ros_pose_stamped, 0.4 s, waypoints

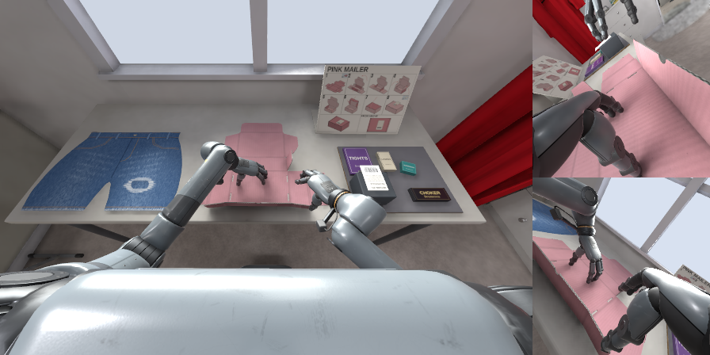R 388 -136 125, 22 18 -96, 91 33 26, 86, tips 17 -4 124, 28 96 126, 6 100 124, -17 101 121. L 497 65 17, 1 -1 -100, -15 99 -2, 91, tips 16 8 123, 28 -98 125, 6 -101 123, -17 -99 121. Base. Camera 115 -1 667, 53 0 -85, 0 -100 0
right_pose: {position: {x: 0.3877, y: -0.1357, z: 0.1253}, orientation: {x: 0.563, y: 0.814, z: 0.135, w: 0.039}}
right_gripper: {position: 0.0859}
right_thumb: {thumb_x: 0.0172, thumb_y: -0.0043, thumb_z: 0.1236}
right_index: {index_x: 0.0280, index_y: 0.0960, index_z: 0.1265}
right_middle: {middle_x: 0.0056, middle_y: 0.1003, middle_z: 0.1244}
right_ring: {ring_x: -0.0174, ring_y: 0.1006, ring_z: 0.1211}
left_pose: {position: {x: 0.4967, y: 0.0646, z: 0.0166}, orientation: {x: -0.075, y: 0.997, z: -0.008, w: 0.006}}
left_gripper: {position: 0.0906}
left_thumb: {thumb_x: 0.0165, thumb_y: 0.0076, thumb_z: 0.1233}
left_index: {index_x: 0.0283, index_y: -0.0979, index_z: 0.1246}
left_middle: {middle_x: 0.0056, middle_y: -0.1011, middle_z: 0.1232}
left_ring: {ring_x: -0.0172, ring_y: -0.0987, ring_z: 0.1210}
base: {forward: 0.0000, left: 0.0000, turn_left: 0.000}

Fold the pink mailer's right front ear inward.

right_pose: {position: {x: 0.3903, y: -0.1344, z: 0.1108}, orientation: {x: 0.552, y: 0.820, z: 0.154, w: 0.015}}
right_gripper: {position: 0.0719}
right_thumb: {thumb_x: 0.0173, thumb_y: 0.0080, thumb_z: 0.1243}
right_index: {index_x: 0.0281, index_y: 0.0951, index_z: 0.1255}
right_middle: {middle_x: 0.0056, middle_y: 0.0932, middle_z: 0.1244}
right_ring: {ring_x: -0.0172, ring_y: 0.0934, ring_z: 0.1211}
left_pose: {position: {x: 0.4942, y: 0.0683, z: 0.0005}, orientation: {x: -0.074, y: 0.997, z: -0.003, w: -0.003}}
left_gripper: {position: 0.0870}
left_thumb: {thumb_x: 0.0170, thumb_y: 0.0050, thumb_z: 0.1240}
left_index: {index_x: 0.0282, index_y: -0.0981, index_z: 0.1246}
left_middle: {middle_x: 0.0056, middle_y: -0.0990, middle_z: 0.1245}
left_ring: {ring_x: -0.0170, ring_y: -0.0989, ring_z: 0.1210}
base: {forward: 0.0001, left: 0.0000, turn_left: 0.001}
